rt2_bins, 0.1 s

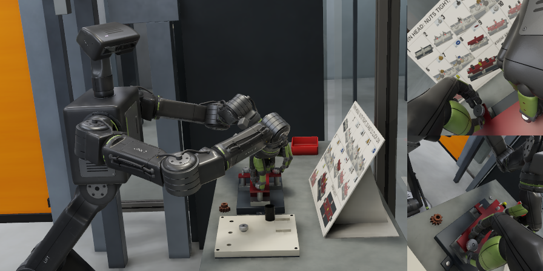R 488 -118 88, -1 1 -100, -31 95 1, 20, tips 15 29 124, 24 64 126, 6 64 126, -9 40 66, -21 39 59. L 539 7 90, 2 -1 -100, -100 4 -2, 21, tips 15 -28 124, 24 -63 125, 7 -64 125, -10 -40 65, -22 -39 59. Base. Camera 525 -1689 703, -12 95 -28, 99 10 -7

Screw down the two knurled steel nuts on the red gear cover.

0 128 127 128 126 128 130 243 128 127 128 127 130 129 128 129 128 128 128 128 128 128 128 128 128 128 128 129 131 205 129 130 128 127 126 128 127 127 128 128 128 128 128 128 128 128 128 128
